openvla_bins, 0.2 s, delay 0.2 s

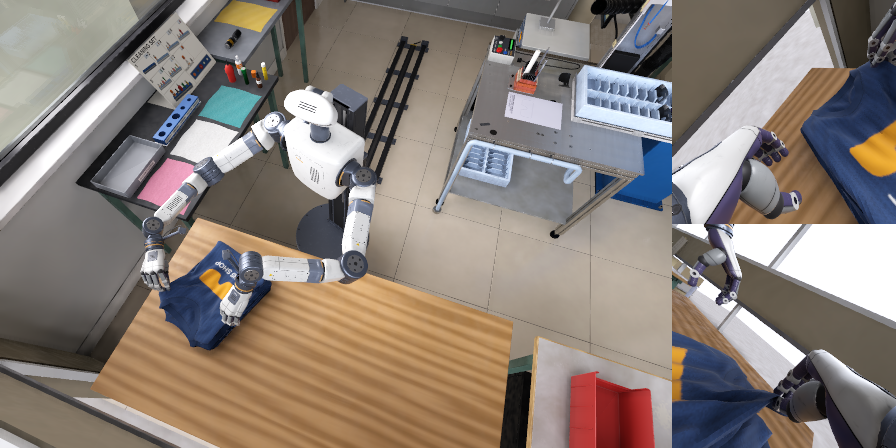R -610 226 1223, 16 92 35, 17 32 -93, 0, tips 15 37 126, 21 52 126, 4 51 126, -12 47 122, -27 49 109. L -328 280 1136, 0 48 88, 65 -67 36, 50, tips 14 -14 124, 21 -79 125, 4 -79 125, -13 -80 121, -28 -81 110. Base. Camera 1333, -1 -48 -88

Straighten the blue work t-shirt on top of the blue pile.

123 130 131 125 129 128 0 128 128 128 128 128 128 128 128 128 128 128 128 128 128 128 128 128 128 128 128 128 133 128 128 128 128 128 128 128 128 128 128 128 128 128 128 128 128 128 128
